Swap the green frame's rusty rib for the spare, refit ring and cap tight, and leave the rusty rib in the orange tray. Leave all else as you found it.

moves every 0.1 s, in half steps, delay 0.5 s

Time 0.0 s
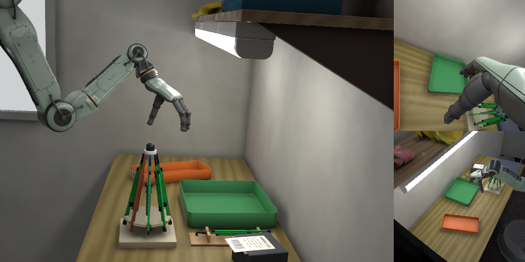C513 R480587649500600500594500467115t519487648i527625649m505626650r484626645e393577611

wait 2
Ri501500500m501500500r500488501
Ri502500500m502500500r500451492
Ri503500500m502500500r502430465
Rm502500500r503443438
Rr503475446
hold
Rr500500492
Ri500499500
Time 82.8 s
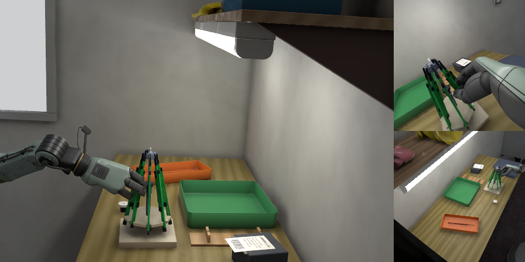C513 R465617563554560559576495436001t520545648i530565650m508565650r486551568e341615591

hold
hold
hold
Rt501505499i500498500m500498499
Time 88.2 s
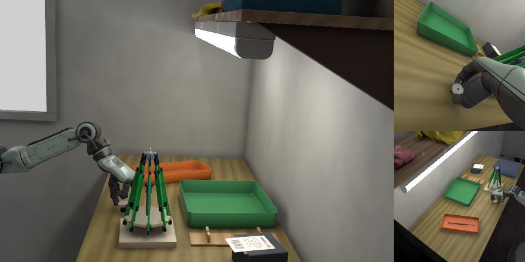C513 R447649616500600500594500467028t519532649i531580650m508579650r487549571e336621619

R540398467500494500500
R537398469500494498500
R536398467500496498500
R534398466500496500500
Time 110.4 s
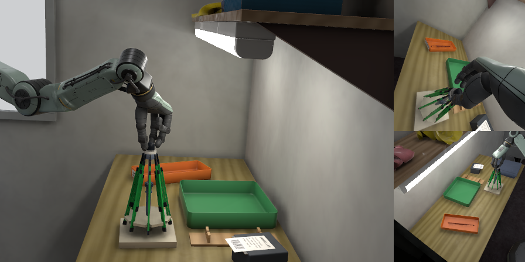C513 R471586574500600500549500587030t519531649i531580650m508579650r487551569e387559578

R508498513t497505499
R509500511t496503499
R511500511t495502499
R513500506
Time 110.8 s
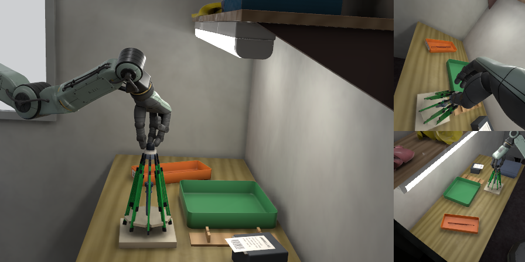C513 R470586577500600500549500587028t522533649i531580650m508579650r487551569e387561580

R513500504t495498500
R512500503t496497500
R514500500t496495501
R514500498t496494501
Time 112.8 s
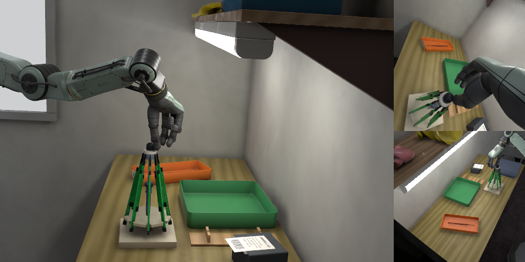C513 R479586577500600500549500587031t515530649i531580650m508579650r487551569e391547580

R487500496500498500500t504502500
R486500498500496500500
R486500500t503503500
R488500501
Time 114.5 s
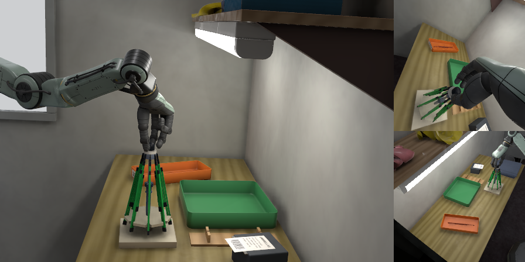C513 R472586573500600500543500590030t520531649i531580650m508579650r487551569e389553578

R494498513
R496500517
R498500516t501507499
R502498516t500507499
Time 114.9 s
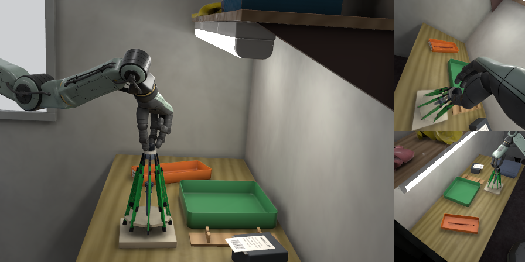C513 R471586574500600500543500590030t520531649i531580650m508579650r487551569e388555578

R504498516t499507499
R506500515t498506499
R508498515t497505499
R510498513t496503499
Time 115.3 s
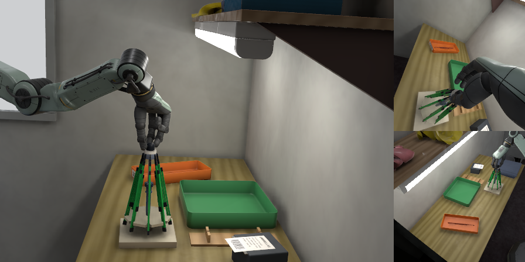C513 R470586576500600500543500590029t520531649i531580650m508579650r487551569e388558579

R511498511t496502499
R511500507t496500500
R513500504t496498500
R513500504t496497500
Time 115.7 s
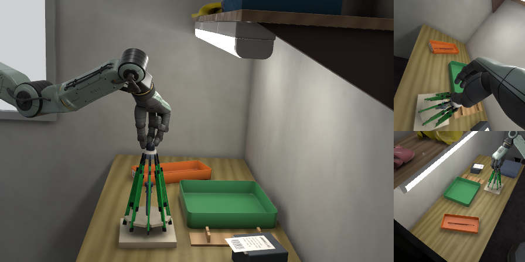C513 R470586579500600500543500590026t522535649i531580650m508579650r487551569e388560580

R514500502t495496500
R514500498t495495501
R514500496t495495501
R513500494t495494501
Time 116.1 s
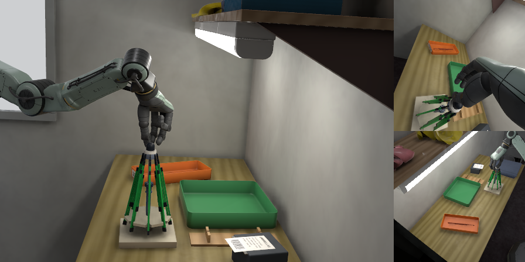C513 R472586581500600500543500590023t521538648i531580650m508579650r487551569e389559582

R513502490t496493501
R513502488
R508502487t498492501
R506502485t499492501
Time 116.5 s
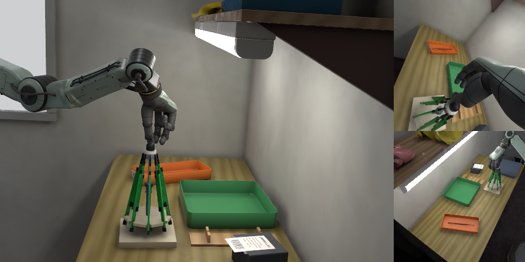C513 R474586582500600500543500590024t520537648i531580650m508579650r487551569e390555582

R506502483t499491501
R502502482t500491501
R500500482t501491501
R498500482t503492501
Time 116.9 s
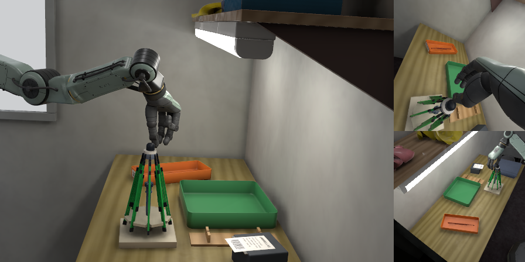C513 R477586581500600500543500590025t517536648i531580650m508579650r487551569e391550582

R496500484t504494501
R494500487
R492500487t505497501
R490502487t505498501
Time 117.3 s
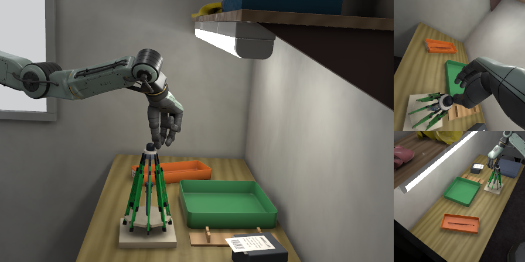C513 R479586579500600500543500590027t515533648i531580650m508579650r487551569e392545581

R489502489t505500500
R487500492
R487500494t504502500
R486500498t504502500
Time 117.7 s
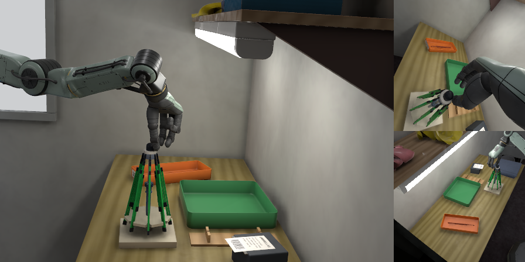C513 R478586576500600500543500590032t516528649i531580650m508579650r487551569e392543579

R486500500t504503500
R488500501
R488500501t503504500
R492500503t503505500
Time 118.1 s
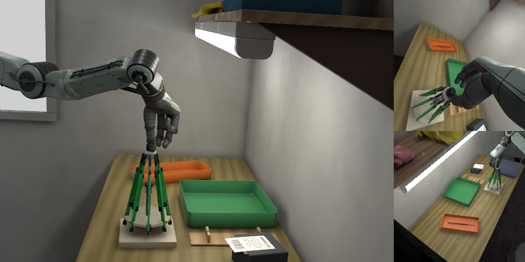C513 R476586574501600500543500590033t518528649i531580650m508579650r487551569e391546578

R494500503t503505499
Rt502505499
Rt502505499
Rt502505499
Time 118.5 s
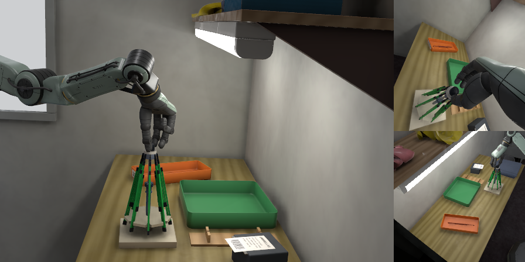C513 R474586573501600500543500590032t520529649i531580650m508579650r487551569e389551578

hold
Rt501506499
R499498504
R497498506t501506499
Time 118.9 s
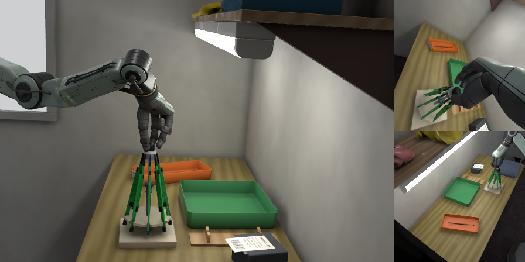C513 R472586573500600500543500590030t520530649i531580650m508579650r487551569e389553578

R495500509
R491500511
R492500513t501507499
R494498515
R496498517
R498500518
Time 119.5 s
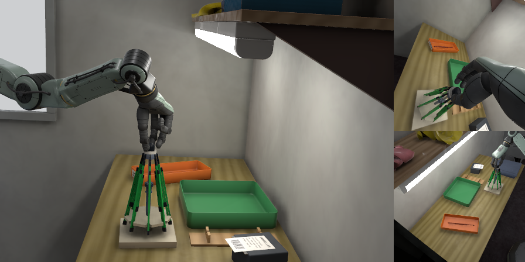C513 R472586573500600500543500590030t520531649i531580650m508579650r487551569e388554578

R502500518
R504498518t499505499
R508498517
R510500515t498504499
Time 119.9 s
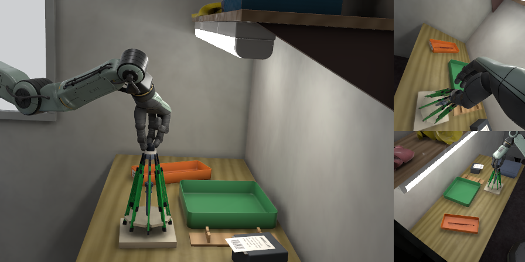C513 R470586575500600500543500590029t520532649i531580650m508579650r487551569e388558579

R512500513t497503499
R513500508t497501499
R515498506t497499500
R515498504t496498500
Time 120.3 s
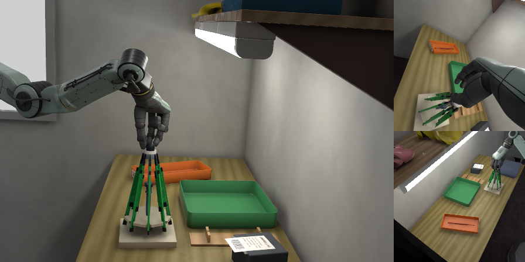C513 R469586579500600500543500590027t521534649i531580650m508579650r487551569e387560580

R516498502t496497500
R516502498
R513500494t497496501
R513500492t498495501
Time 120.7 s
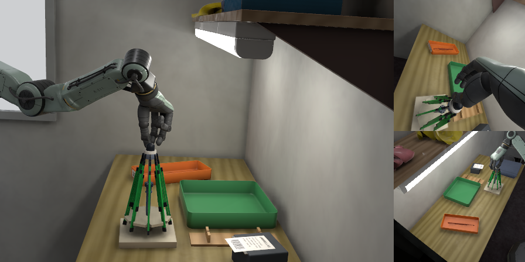C513 R472586582500600500543500590024t521537648i531580650m508579650r487551569e389559582

R513500488t498494501
R510502487t499494501
R508502485t499494501
R504500483t500493501
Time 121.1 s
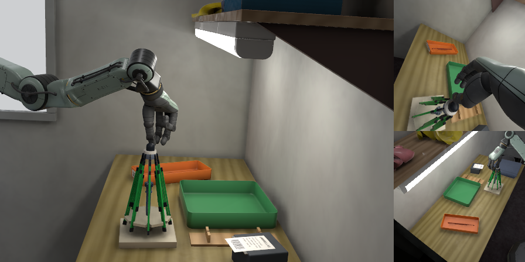C513 R475586582500600500543500590024t519536647i531580650m508579650r487551569e390554582

R502500482
R498500482t501494501
R496500482t502495501
R494500483
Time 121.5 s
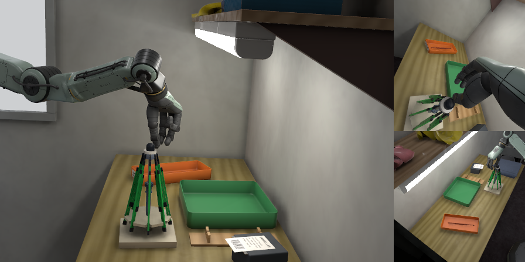C513 R478586581500600500543500590026t518535648i531580650m508579650r487551569e392548582

R492500483t503495501
R488500485
R486500486t503495502
R482500488t504495502
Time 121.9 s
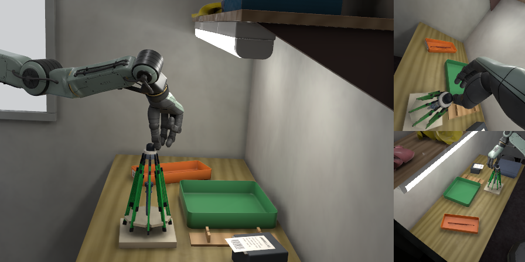C513 R479586577500600500543500590029t517532648i531580650m508579650r487551569e392543580

R481500492
R484502498
R486500500t502501499
R486500502t499504499r500499503
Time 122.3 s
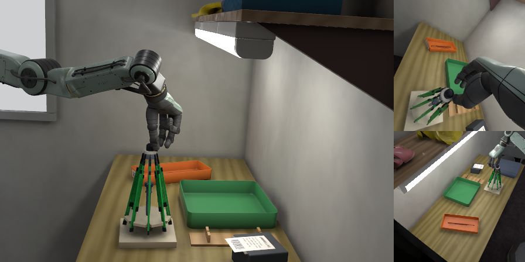C513 R478586575501600500543500590028t517533648i531580650m508579650r487551569e391544578

R490500501
R494500503t499504499r500499502
Rt500503499
R498500502t500503499
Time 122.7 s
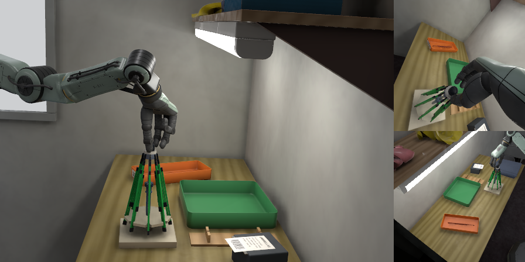C513 R474586573501600500543499590033t521528650i531580650m508579650r487551569e390549577

Rt501504499
hold
R500498500
R497498494
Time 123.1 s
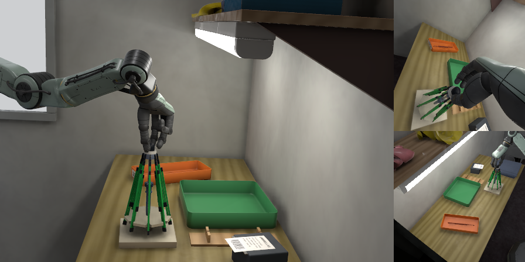C513 R472586573501600500543500590030t519530649i531580650m508579650r487550572e389553577

R493498489500502500500t502502500i500497500m500498500r500498508
Rt501500500i500494500m500495500
R498500496500502500500i500494500m500495500
R500500500500504500500i500493500m500495500
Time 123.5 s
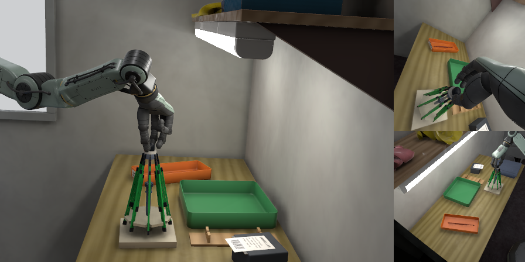C513 R472586573500600500543500590030t518531649i531580650m508579650r487550572e389553577

R500500500498506500500i500498499m500499499
R500502498498522500500t500505499i499497498m500498498r500501499
R498502498500538500500t501512497i498494497m500495497r500500497
R498500498500546500500t502518495i498491497m500491497r500500496
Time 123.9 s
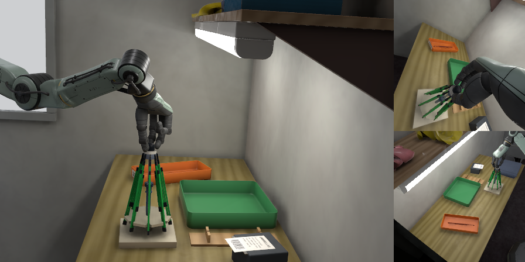C513 R471586572500600500544500590024t519533648i531576650m508576650r487548579e388554577

R500498498500554500500t502516496i498491498
R500498498500564500500i499491497m499490496r500500497
R500500498500570500500r500500497
R500500498500578500500r500500497
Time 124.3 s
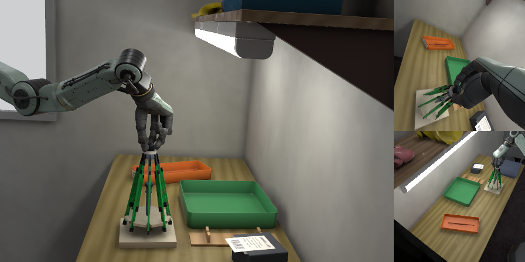C513 R471586572500600500555500584020t519535648i531573649m508575649r487548579e387558577

R498500498500576500500r500501497
R498500498500546500500r500501497
hold
Rt507514496i498492498m500489496r500501497
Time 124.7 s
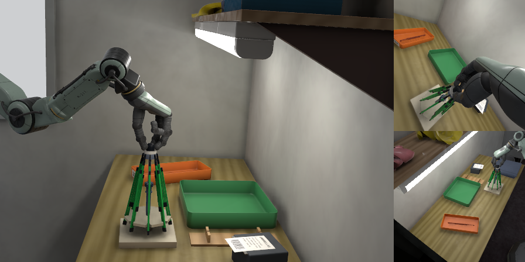C513 R471586572500600500585500552016t518538647i531572649m508574649r487548574e382572581

hold
R500500496498508500500
R500500498498536500500r500502499
R498500498500556500500
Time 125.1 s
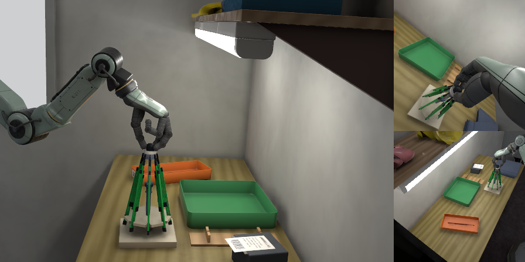C513 R471586572500600500599500512015t516538647i531571649m508575649r487549571e379582588

R498500498500540500500
hold
Rt508515496m499489495
hold
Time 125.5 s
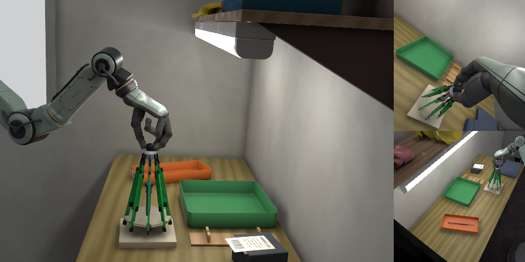C513 R471586572500600500600500505015t518538647i531571650m509574650r487550568e379582588

R498500498500500500500
hold
hold
hold
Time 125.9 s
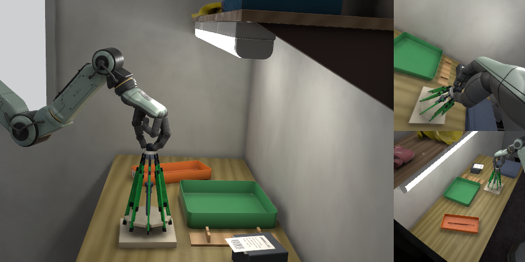C513 R471586572501600500598499482015t517538647i531571650m509575650r487552567e378585593

Rt507512497i498494498m499491497
R498500498500502502500t503505499i499498499m500496499
Rt500499500i500501500m501500500
Rm500500499
Rt501499500i500501500m500500499
Rt501499500m500500499
Rt501497500i500503500m500502500
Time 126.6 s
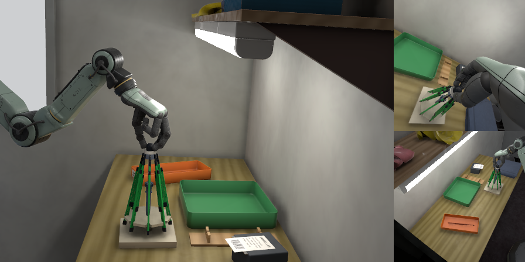C513 R471586572501600500598499482015t517538648i531571650m508574650r487552567e378585593

R500498496500498500500t501493500i500509500m500506500r500499503
R500486496t501490501i499516500m499510500r500497507
R498472500t501498501i499507500m499502500r500497508
R491454505498498496500t501498501i499503500m500501500r500499506
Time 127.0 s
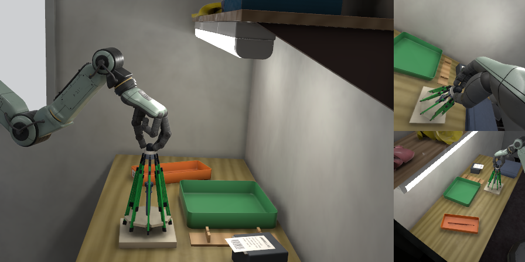C513 R471586573500600500598500481019t517537648i532572650m509577650r487552567e378585593

R479444511495500491500t501496500i500502500m500502500r500500505
R464456515494500483500t501491500i500506500m500507500
R448472518493500475500t501489500i500509500m500510500
R442478519490502471500t500491500i500508500m500509500r500500501
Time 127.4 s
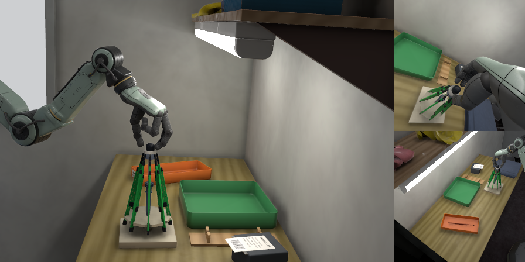C513 R471584572500600500598500481037t518529648i531584650m508585650r487549572e379584593

R438478522490502469500t500495500
R436480524490502469500
R446484521491502475500
R464488515494502483500
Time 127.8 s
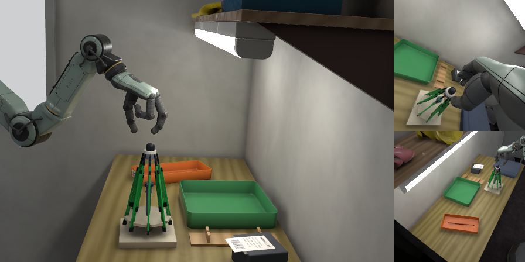C513 R465574574511599496598488481046t519523649i531589650m508589650r487549579e378585593

R483496506497500492500
R494500503
R500502500
hold
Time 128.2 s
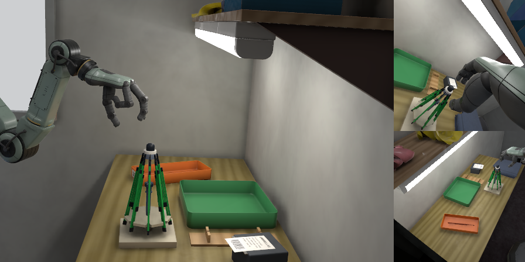C513 R453568579535593488591464481060t519516649i531595650m508596650r487549579e366600598

hold
hold
hold
hold
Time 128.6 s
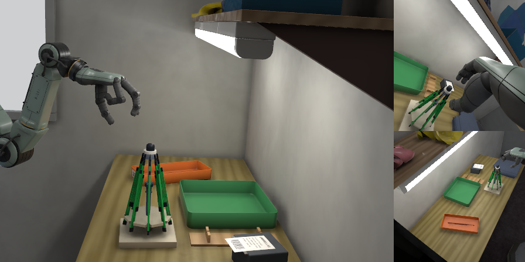C513 R449567580540591485589458482060t519516649i531595650m508596650r487549579e362604600

hold
hold
hold
hold
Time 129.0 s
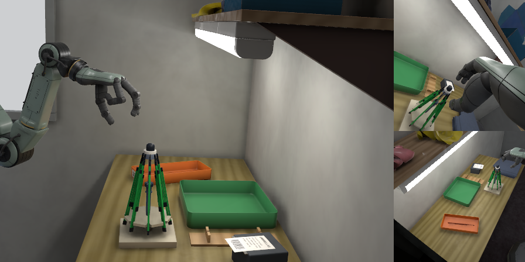C513 R449567580540591486589458482060t519516649i531595650m508596650r487549579e362604600

hold
hold
hold
hold
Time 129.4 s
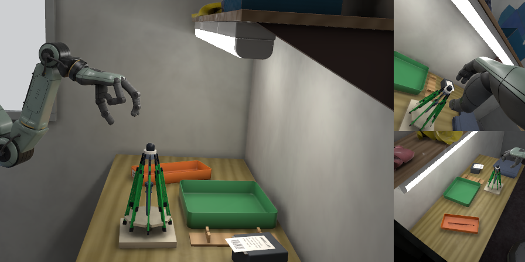C513 R449567580540591486589458482060t519516649i531595650m508596650r487549579e362604600

done
